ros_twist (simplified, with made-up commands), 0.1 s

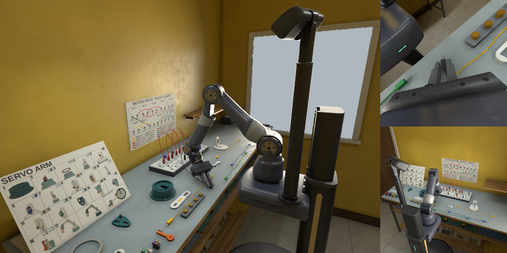R 313 142 15, -69 39 -61, 50 87 0, 15. Base. Camera -106 1036 606, 49 -83 -27, -87 -50 -3

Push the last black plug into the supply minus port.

twist: {linear: {x: -0.003, y: -0.002, z: -0.006}, angular: {x: 0.00, y: 0.00, z: 0.00}}
gripper: {position: 0.000}
cmd_vel: {linear: {x: 0.000, y: 0.000}, angular: {z: 0.00}}
